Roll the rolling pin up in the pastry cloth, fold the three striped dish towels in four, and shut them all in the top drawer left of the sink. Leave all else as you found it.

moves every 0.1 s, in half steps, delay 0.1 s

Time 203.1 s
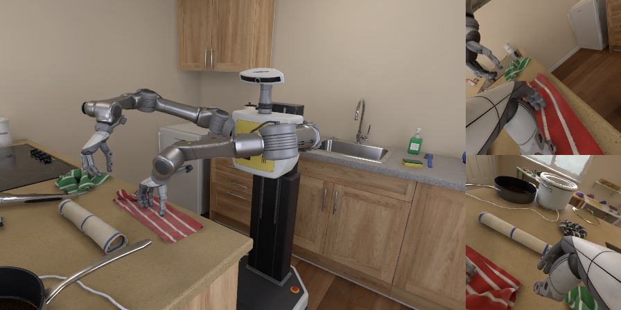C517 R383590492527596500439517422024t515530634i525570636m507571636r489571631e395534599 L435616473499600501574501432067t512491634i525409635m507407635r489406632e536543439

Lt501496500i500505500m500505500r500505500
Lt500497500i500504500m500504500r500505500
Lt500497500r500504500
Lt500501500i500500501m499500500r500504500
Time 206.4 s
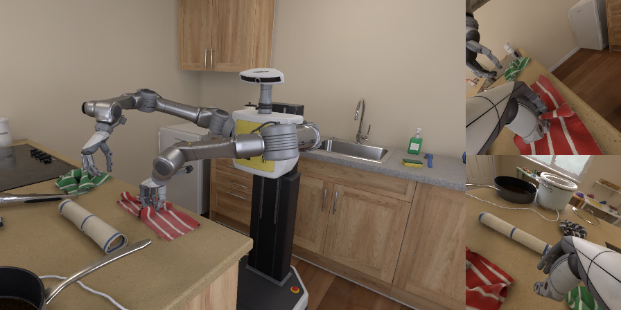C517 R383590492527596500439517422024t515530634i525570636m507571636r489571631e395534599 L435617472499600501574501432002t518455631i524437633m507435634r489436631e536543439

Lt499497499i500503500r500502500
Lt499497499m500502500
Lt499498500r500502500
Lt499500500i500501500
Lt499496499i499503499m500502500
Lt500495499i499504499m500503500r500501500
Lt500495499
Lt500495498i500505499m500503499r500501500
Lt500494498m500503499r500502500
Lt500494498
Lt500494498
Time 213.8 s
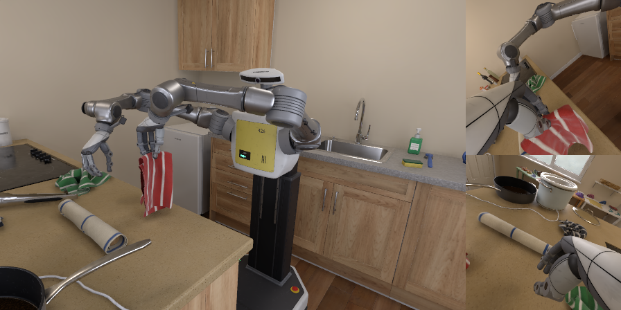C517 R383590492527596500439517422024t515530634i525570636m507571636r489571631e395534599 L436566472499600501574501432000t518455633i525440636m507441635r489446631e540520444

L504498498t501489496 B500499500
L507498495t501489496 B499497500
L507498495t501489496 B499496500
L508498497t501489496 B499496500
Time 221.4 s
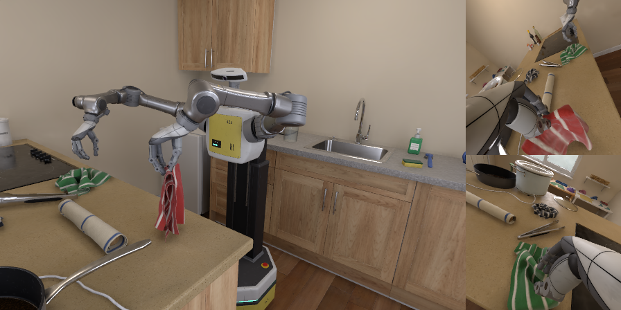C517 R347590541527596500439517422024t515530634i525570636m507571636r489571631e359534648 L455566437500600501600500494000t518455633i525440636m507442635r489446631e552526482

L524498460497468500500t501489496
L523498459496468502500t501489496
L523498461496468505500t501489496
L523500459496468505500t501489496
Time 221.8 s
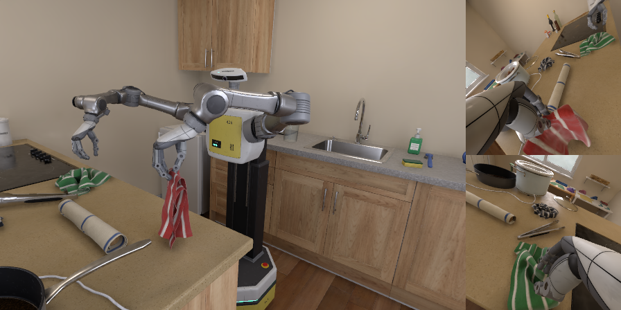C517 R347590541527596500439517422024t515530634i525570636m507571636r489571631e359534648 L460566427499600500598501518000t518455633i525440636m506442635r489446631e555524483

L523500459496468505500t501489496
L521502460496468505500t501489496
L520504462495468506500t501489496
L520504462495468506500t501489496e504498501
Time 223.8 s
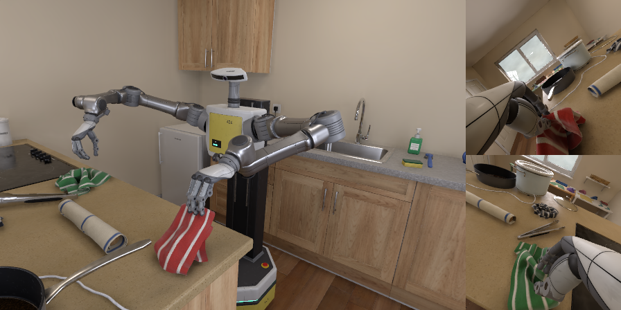C517 R347590541527596501439517422024t515530634i525570636m507571636r489571631e359534648 L478589420473589463555546570000t518454633i525440636m506442635r489447631e587539488

L531540537485502514500t501490496e535536514
L531538537487500512500t501490496
L531536537485500511500t501490496
L530534536487500509500t501489496
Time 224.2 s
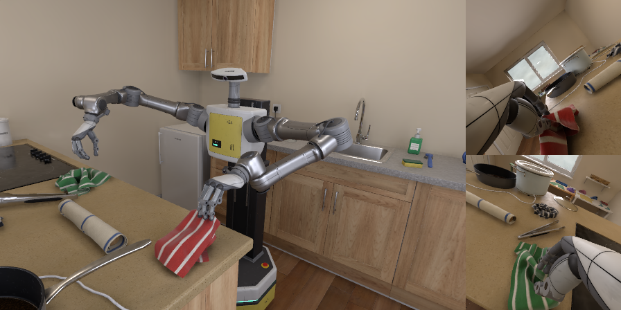C517 R347590541527596501439517422024t515530634i525570636m507571636r489571631e359534648 L484597427464581454550558564000t518454633i525440636m506442635r489447631e596547492

L531534535489500509500t501489496
L528532535489500509500t501489496
L528530535489500509500t501490496
L528530535489500509500t501490496
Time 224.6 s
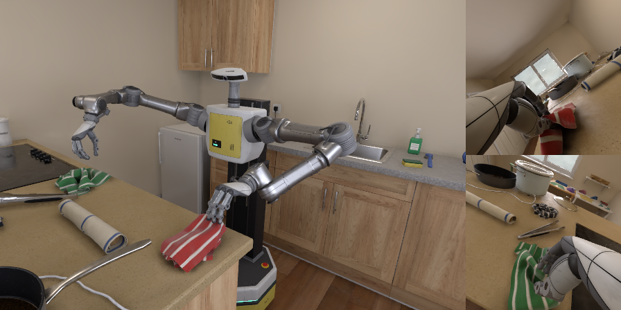C517 R347590541527596500439517422024t515530634i525570636m507571636r489571631e359534648 L490604435459574447545567559000t518454633i525440636m506442635r489447631e602552495

L527528534488500508500t501489496
L527526534489500506500t501489496
L525524535491502508500t501489496
L524524534491502508500t501490496e505512504
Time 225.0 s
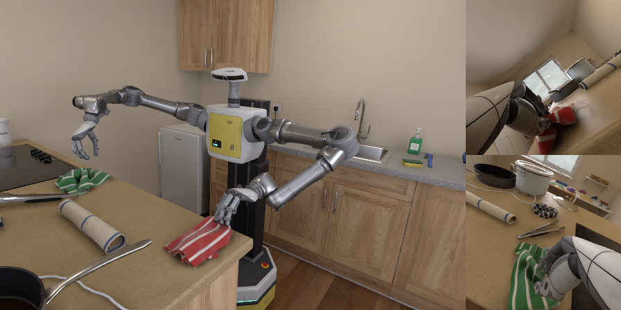C517 R347590541527596501439517422024t515530634i525570636m507571636r489571631e359534648 L496610442455567441541574553000t518454633i525440636m506442635r489447631e605555498

L524522531492500506500t501490496
L524520531492500506500t501489496
L524522531492500506500t501489496
L522520530492500506500t501490496
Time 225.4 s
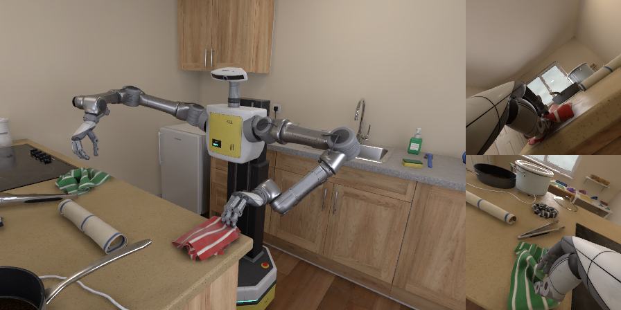C517 R347590541527596501439517422024t515530634i525570636m507571636r489571631e359534647 L501614448451560437537580547000t518454633i525440636m506442635r489447631e608557499

L520516525492500506500t501490496
L513508516t501490496
Lt501489496
Lt501489496
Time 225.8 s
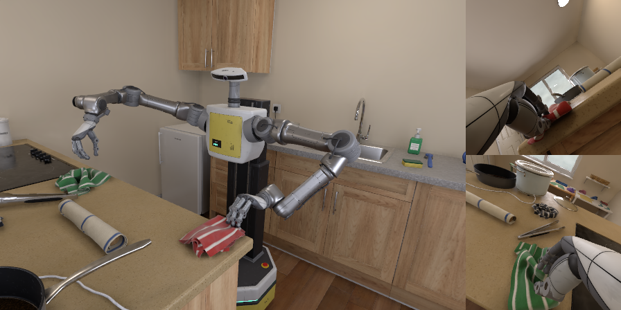C517 R347590541527596501439517422024t515530634i525570636m507571636r489571631e359534648 L504617452449556435534583544000t518454633i525440636m506442635r489447631e609560500

Lt501490496
L500498503t501490496
Lt501489496
L500500503t501489496
Lt501489496
Lt501490496
L500498503t501490496
Lt501490496
Lt501489496
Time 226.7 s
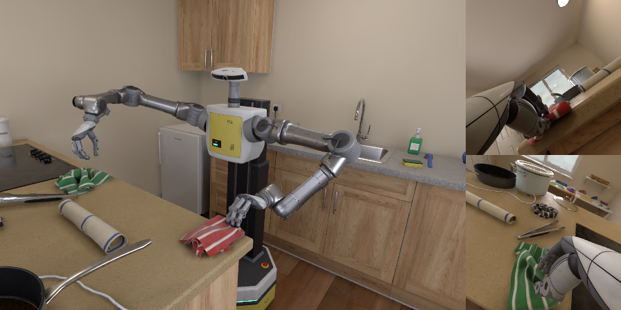C517 R347590541527596501439517422024t515530634i525570636m507571636r489571631e359534647 L504617452449556435534583544000t518454633i525440636m506442635r489447631e609560500

Lt501489496
Lt500493497i499506497m500502499r500497500
Lt499504500i499497499m500493500r500491501
Lt497516501i500488499m500485500r500481500
Lt497519501i500486500m500485500
Lt497515501m500490501
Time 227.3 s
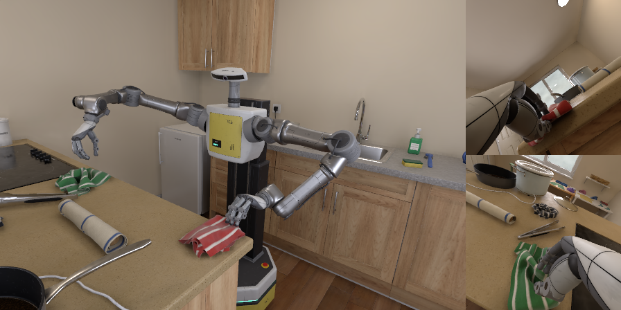C517 R347590541527596501439517422024t515530634i525570636m507571636r489571631e359534647 L504617452449556435534583544015t516463634i525433635m506432635r489433631e609560500

Lr500494500
hold
hold
hold
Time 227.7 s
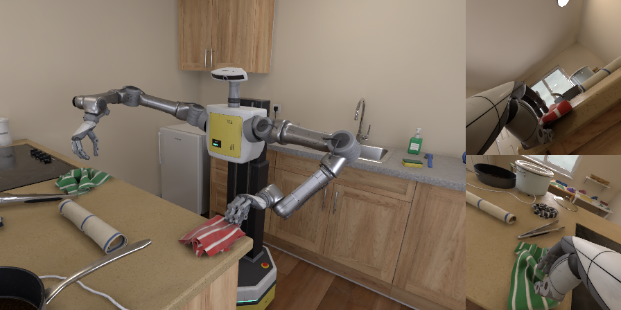C517 R347590541527596501439517422024t515530634i525570636m507571636r489571631e359534647 L504617452449556435534583544033t515474634i525425635m507425636r489424631e609560500

hold
L503498505t500499500
L516498524
L532498543
L536496547
L530496539
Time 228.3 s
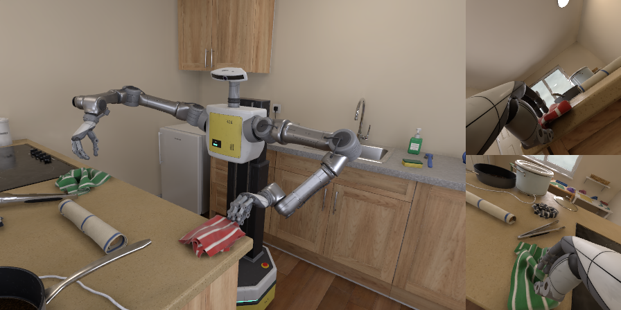C517 R347590541527596501440517422024t515530634i525570636m507571636r489571631e359534647 L507617457449556435534583544032t515473634i525425635m506425636r489424631e611559502

L517494526503500497500
L509490513508500494500
L503470503516500487500
L498450499523500483500
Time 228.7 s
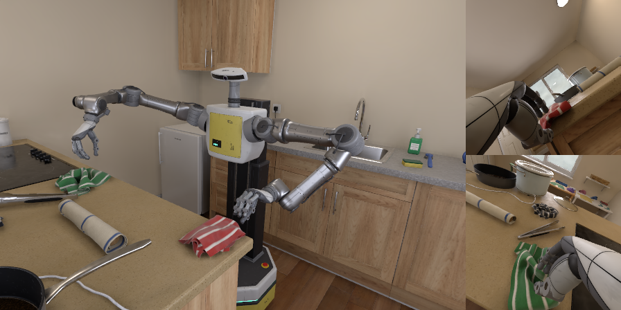C517 R347590541527596501439517422024t515530634i525570636m507571636r489571631e359534647 L512616462450559436536581546032t515473634i525425635m507425636r489424631e614554505

L498436499524500481500
L498434499524500481500
L494440495525500480500
L491446492527500481500
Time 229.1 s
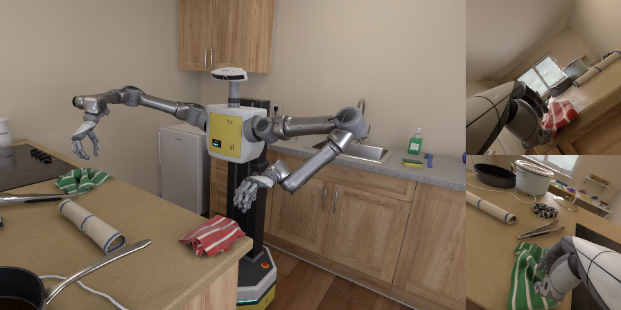C517 R347590541527596501439517422024t515530634i525570636m507571636r489571631e359534647 L512605462460575448546566559032t515473634i525425635m506425636r489424631e616538512

L488450487526500483500
L484450481524500481500
L478452476524498481500
L474456475524498481500
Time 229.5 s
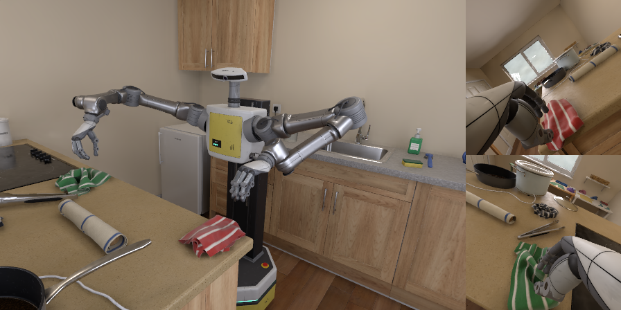C517 R347590541527596501439517422024t515530634i525570636m507571636r489571631e359534647 L509595459472589464555546570032t515473634i525425635m506425636r489424631e617530516

L470460471524500481500
L469462468524500478500
L465462467524500478500
L464466469523500480500e434520432
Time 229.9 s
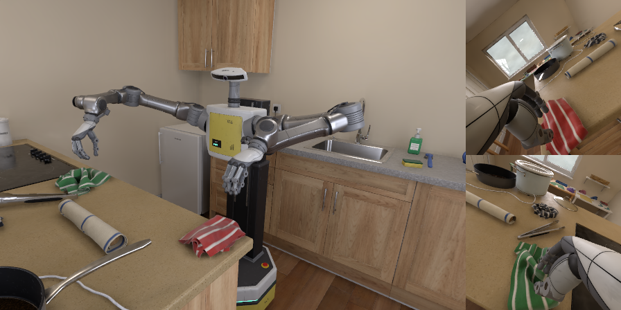C517 R347590541527596501439517422024t515530634i525570636m507571636r489571631e359534647 L503587454485597482560524577032t515473634i525425635m506425636r489424631e612534508

L476478482515500486500
hold
L503496503500498500500
hold
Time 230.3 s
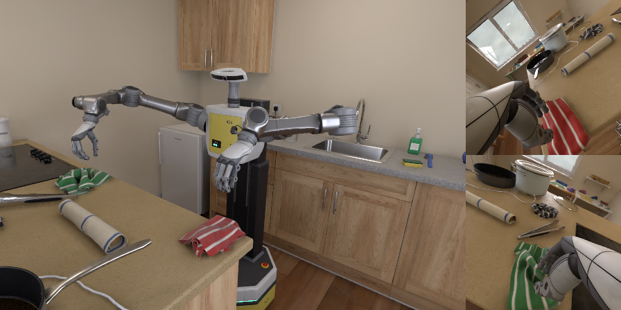C517 R347590541527596501440517422024t515530634i525570636m507571636r489571631e359534648 L498583450495600493562508578032t515473634i525425635m506425636r489424631e603536500

R503498500500502500500t500499500i500501500m500501500r500501500
R502500486500510506500t499496500i500505500m500504500r500505500
R502502473502518510500t499493500i500508500m500508500r500508500
R506504468502522513500t498490500i500510500m500510500r500510500
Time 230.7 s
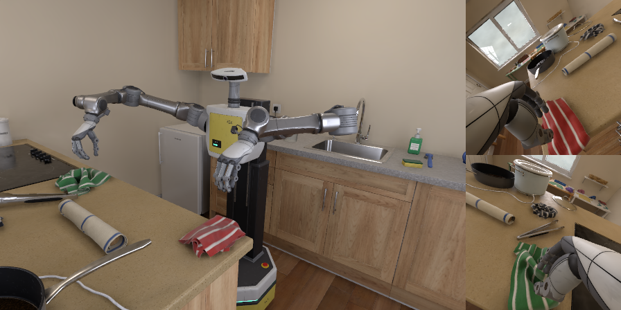C517 R347590540525597500437516424027t515529634i525572636m507572636r489573631e359533646 L498583450494600493561509579032t515473634i525425635m506425636r489424631e603536500

R508506470502524513500t498490500i500509500m500509500r500509500
R508508472502524513500
R507510474504524514500
R505510476504524514500
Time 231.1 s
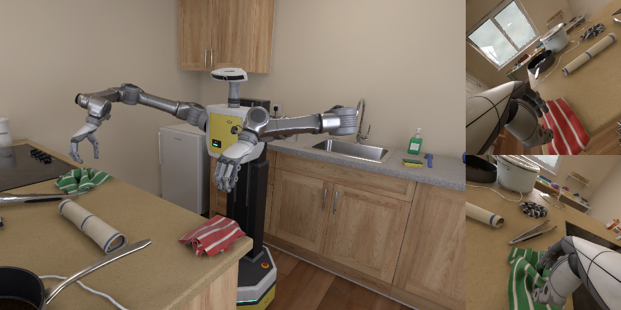C517 R348592533517599498424512437050t513518635i525583636m507584636r489584632e360530638 L499583450494600493561509579032t515473634i525425635m506425636r489424631e603536500

R504514477502524513500
R503516481502522513500
R503518484504522514500
R505518488504522514500
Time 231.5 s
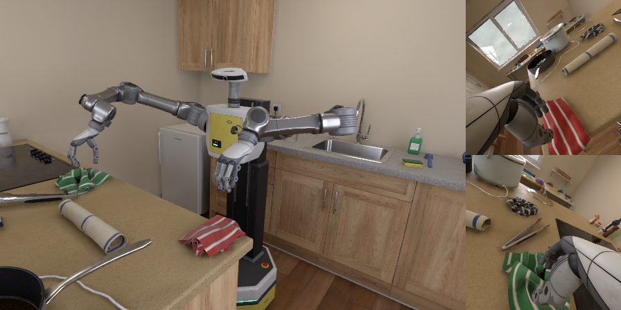C517 R348595528508600498413506451051t513517635i525584636m507584636r489585631e362528628 L499583449494600493561509579032t515473634i525425635m506425636r489424631e603536500

R504518490504520511500 L500498503
R501524493502512507500
R500528494
R500534497
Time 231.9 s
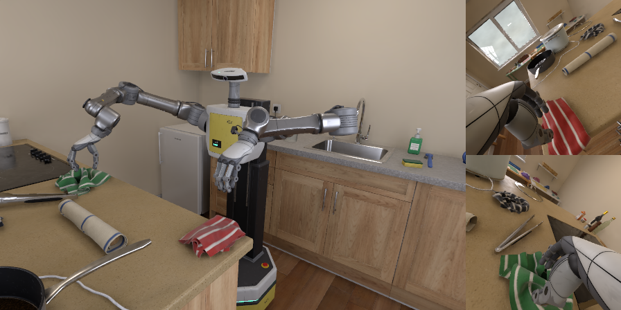C517 R348600525500600500407500464052t513517635i525584636m507584636r489585631e364528620 L499583449494600493561509579032t515473634i525425635m506425636r489424631e603536500

R501538498
R501542498
R500542500
R500526500
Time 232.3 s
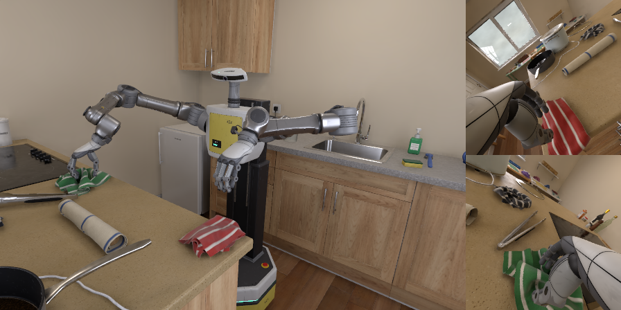C517 R348608524500600500407500464052t513517635i525584636m507584636r489585631e364532617 L499583450494600493561509579032t515473634i525425635m506425636r489424631e603536500

hold
hold
hold
hold
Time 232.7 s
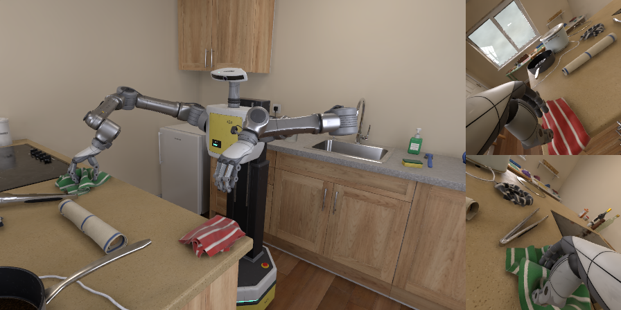C517 R348612523500600500407500464052t513517635i525584636m507584636r489585631e363534616 L499583450494600493561509579032t515473634i525425635m506425636r489424631e603536500

hold
R497500503
R495500503
R496500505500502500500e502498494
hold
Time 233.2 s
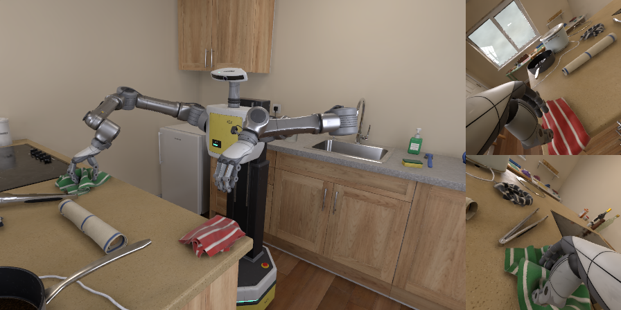C517 R347612524500600500407500464052t513517635i525584636m507584636r489585631e363534616 L499583450494600493561509579032t515473634i525425635m506425636r489424631e603536500

hold
Rt501503500i500499500m500499500r500499500
R499502502t501507500i500495500m500495500r500496500
R497508500t502510500i500492500m500492500r500493500
Rt502511500i500490500m500490500r500490500
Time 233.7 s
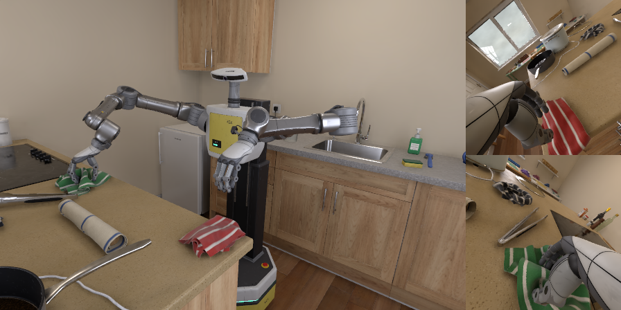C517 R347612524500600500407500464047t513520634i525582636m507583636r489583632e364533616 L499583450494600493561509579032t515473634i525425635m506425636r489424631e603536500

Rt502511500i500490500m500490500r500489500
R500498503t501504500m500494500r500489500
Rt501504500i500493500m500494500r500495500
Rt500502499i499496499m500498499r500495500
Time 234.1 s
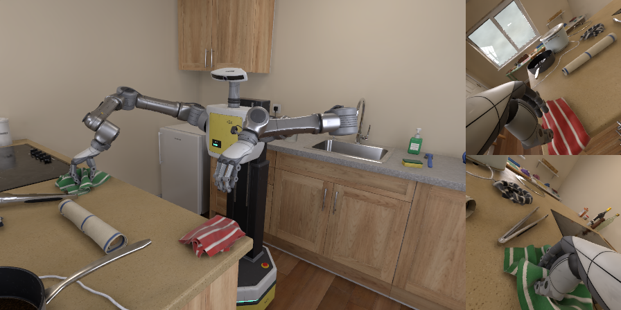C517 R347613523500600500407500464023t515532635i525570636m507571636r489570632e363534616 L499583450494600493561509579032t515473634i525425635m506425636r489424631e603536500

Rt501509498i499494498m500497499r500495500
Rt501514496i499492497m500495498r500494500
Rt501513496
Rt500508497
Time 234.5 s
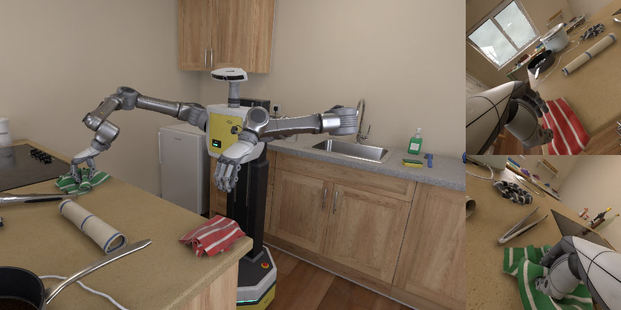C517 R347613523500600500407500464008t517540633i524563634m507566635r489563632e363534616 L499583450494600493561509579032t515473634i525425635m506425636r489424631e603536500

Rt499503499i500498500r500499500
Rt499500500i500499500
Rt499499501m500500501r500499500
Rt499497501i500501501r500499500
Rt499496501r500499500
Rt499497501r500498500
Rt499497501i500501500
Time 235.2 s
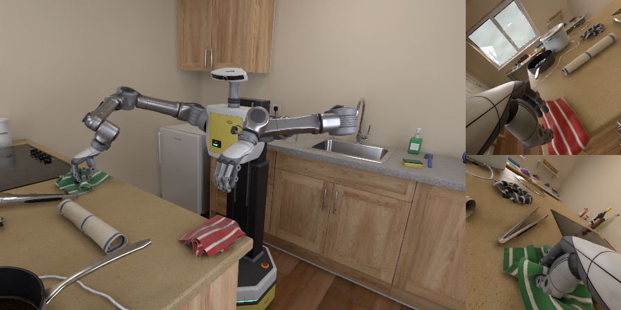C517 R347613523500600500407500464005t517541632i524561635m507564635r489560632e363534616 L499583450494600493561509579032t515473634i525425635m506425636r489424631e603536500

Rt500501500i500499500
Rt500506498i500497499m500498499
Rt501510497i499494498m500497499
Rt500509497
Rt500507498
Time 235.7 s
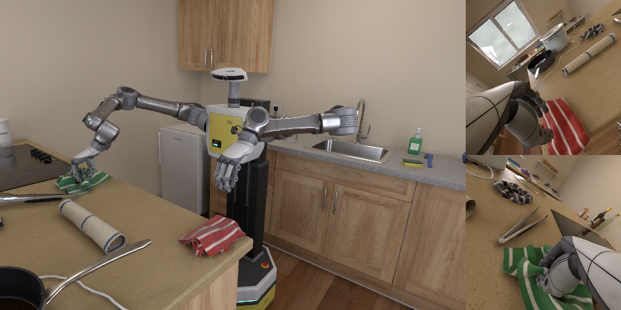C517 R347613523500600500407500464000t518544632i524559634m507562634r489559632e363534616 L499583450494600493561509579032t515473634i525425635m506425636r489424631e603536500

Rt500507498m500498500
Rt500507498r500499500
Rt500507498i500495499
Rt500507497m500498499r500499500
R500490503t500508497i499494498r500499500 L495494503502500501500t500503500i500497500m500497500r500497500
R502472504t500508497m500497499r500499500 L482488503506500505500t499506500i500495500m500494500r500495500
R502454504t500508497 L470482504509502508500t499505500i500495500
R503446505t500508497 L466480505511502509500
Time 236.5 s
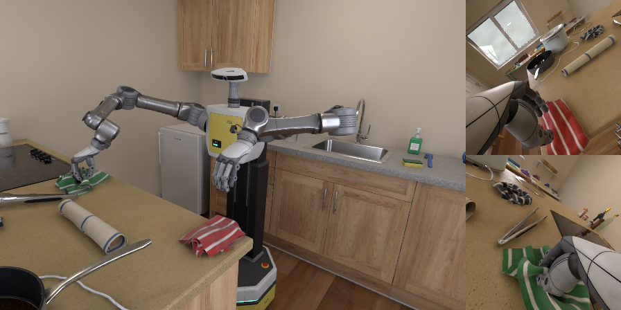C517 R347611524500600500407500464000t518544632i524559634m507561634r489557632e364533616 L497582450493600495561508579037t514476634i525423635m507422636r489422631e602536499

R505442504t500508497 L465480510511500509500
R505440504t500508497 L465480510512500510500
R505438504500498500500t500508497 L464482511514502512500
R506434502t500508497 L463484513515502516500
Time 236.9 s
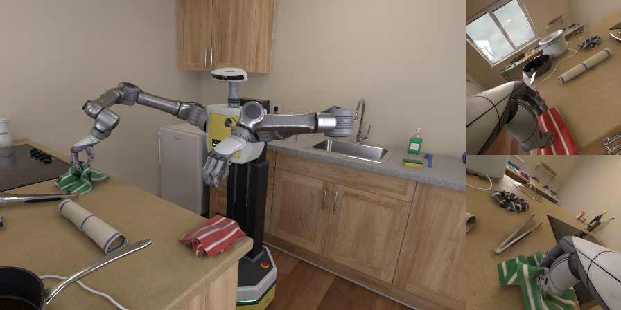C517 R348599524500600500407500464000t518544632i524559634m507560634r489557632e364527619 L489578451486599504561506579043t514479634i525420635m507419636r489419631e598537495

R509428502500498500500t500508497 L460486516516500519500
R513426500500498500500t500508497 L460486516517500520500
R516424500500498500500t500508497 L459486517517500520500
R517422499500496500500t500508497 L459488520517500520500
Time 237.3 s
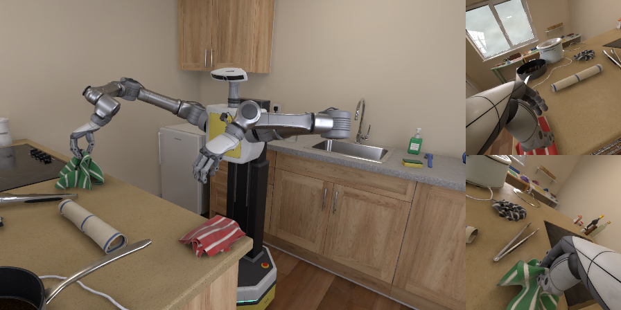C517 R349584524500600500407500463000t518544632i524559634m507560634r489557632e366522621 L480575454474595516561504579043t514479634i525420635m507419636r489419631e595539493

R518420497t500508497 L458488522519500521500
R520420496501498498500t500508497e519466490 L455488522519500521500
R521422494t500508497 L455488522517500520500
R524424494500498500500t500508497 L456490523517502520500
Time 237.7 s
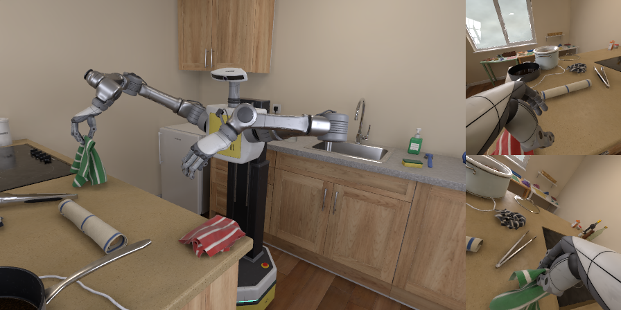C517 R353568523500600500408500461000t518544632i524559634m507560634r489557632e369515621 L470573459460587529561502579043t514479634i525420635m507419636r489419631e591541490

R524426494499496502500t500508497 L455490525517502520500
R525430493496496505500t500508497 L453488523516500519500
R528432492492498506500t500508497 L451490526516500519500
R532434491491498508500t500508497 L451490526514500520500e472518484
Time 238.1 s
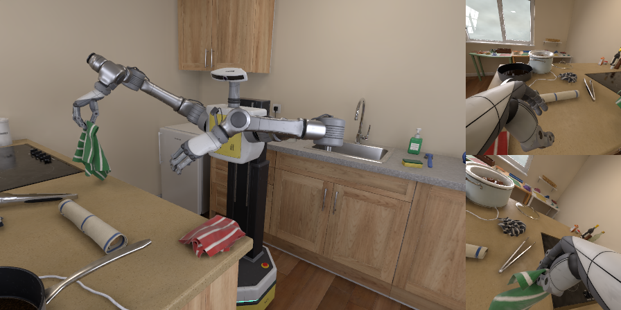C517 R358552521499600499409498459000t518544632i524559634m507560634r489557632e373508619 L460570464449577540562500579043t514479634i525420635m507419636r489419631e587545487

R536436489489498509500t500508497 L451490529513500519500
R540438487488496508500t500508497 L451490529513500519500
R543438484488496508500t500508497 L450492531514498517500
R545440481488498511500t500508497 L447492531514498517500
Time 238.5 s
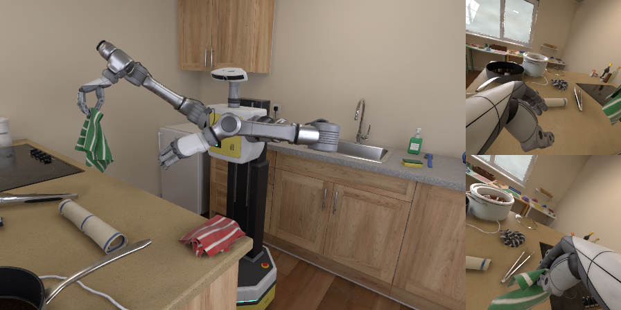C517 R365539517493599491410490458000t518544632i524559634m507560634r489557632e377502619 L449568470440564547562500579043t514479634i525420635m507419636r489419631e582549484

R548442478488498511500t500508497 L447492531513500519500
R551442478488496511500t500508497 L447492531513500519500
R544450483491496508500t500508497 L454494529513500516500
R523474491495498503500t500508497 L476496519
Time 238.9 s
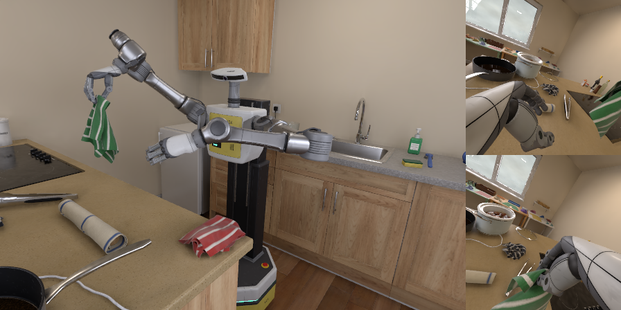C517 R375526512485597482412479457000t518544632i524559634m507560634r489557632e382496616 L437566476432551553562500579043t514479634i525420635m507419636r489419631e574556481

R506492500t500508497
Rt500508497
Rt500508497
Rt500508497
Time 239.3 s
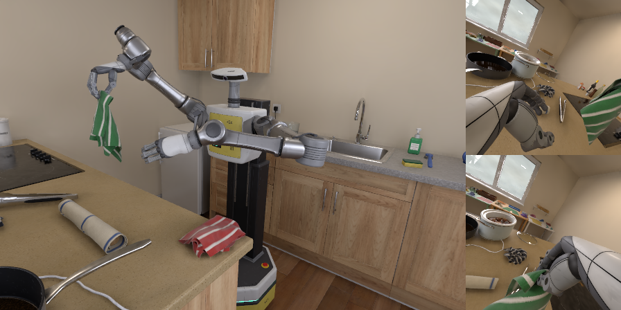C517 R378523510484597480413477457000t518544632i524559634m507560634r489557632e384495615 L434566478431547555562500579043t514479634i525420635m507419636r489419631e572559480

Rt500508497
Rt500508497
Rt500508497
Rt500508497
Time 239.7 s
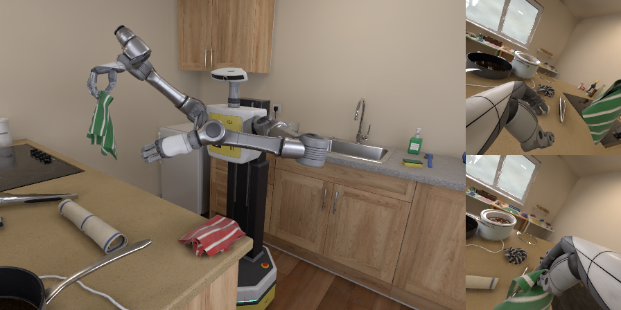C517 R378523510484597480413477457000t518544632i524559634m507560634r489557632e384495615 L434566478431547555562500579043t514479634i525420635m507419636r489419631e572559480

Rt500508497
Rt500508497
Rt500508497
Rt500508497
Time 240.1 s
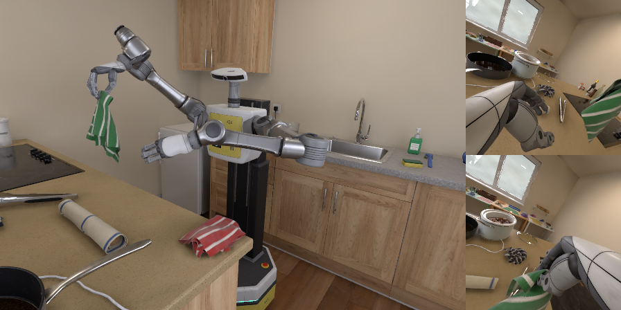C517 R378523510484597480413477457000t518544632i524559634m507560634r489557632e384495615 L434566478431547555562500579043t514479634i525420635m507419636r489419631e572559480

Rt500508497
Rt500508497
Rt500508497
Rt500508497
